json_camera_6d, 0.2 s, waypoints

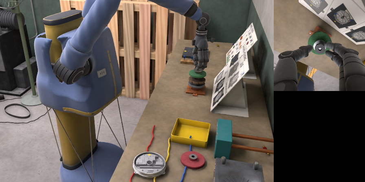R 357 -153 1673, 1 88 47, 22 45 -86, 42, tips 0 -33 176, 15 31 178, -15 31 178. Base. Camera 820, -1 -88 -47
{"arm": {"position": [0.357, -0.153, 1.673], "rotation": [0.975, -0.113, 0.190, 0.221, 0.453, -0.864], "gripper": 0.042, "thumb": [0.000, -0.033, 0.176], "index": [0.015, 0.031, 0.178], "middle": [-0.015, 0.031, 0.178]}, "base": [0.000, 0.000, 0.000]}

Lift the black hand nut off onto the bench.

{"arm": {"position": [0.359, -0.153, 1.673], "rotation": [0.970, 0.104, -0.219, -0.243, 0.456, -0.856], "gripper": 0.042, "thumb": [0.000, -0.034, 0.176], "index": [0.015, 0.031, 0.178], "middle": [-0.015, 0.030, 0.178]}, "base": [0.000, 0.000, 0.000]}
